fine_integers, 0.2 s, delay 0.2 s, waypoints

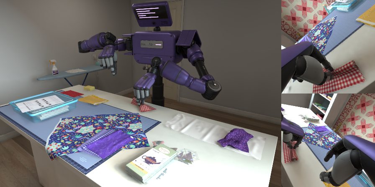R 581 -84 243, 0 18 -98, 88 46 8, 25, tips 26 46 218, 37 118 220, 2 76 129, -18 70 116, -38 68 104. L 593 222 36, 1 0 -100, -100 8 -1, 0, tips 26 -71 218, 35 -96 221, 11 -76 115, -17 -71 103, -37 -71 93. Camera 1711 1101 591, -74 -59 -32, -62 79 -2
58129,-8386,24305,-15638,-26067,-2306,2491,2608,4598,21804,3679,11833,21981,249,7584,12921,-1837,6981,11616,-3763,6846,10443,59257,22166,3579,-21278,23027,-187,0,2593,-7109,21786,3524,-9629,22142,1129,-7578,11518,-1688,-7095,10323,-3708,-7117,9330

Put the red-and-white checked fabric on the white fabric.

58116,-8334,24322,-15636,-26065,-2310,2524,2612,4606,21804,3473,11748,21969,253,7592,12970,-1765,7061,11588,-3692,6846,10441,59267,22168,7179,-21353,22977,-235,0,2911,-10307,20552,3413,-6239,20709,1130,-7770,11053,-1724,-7313,9862,-3708,-7217,8930
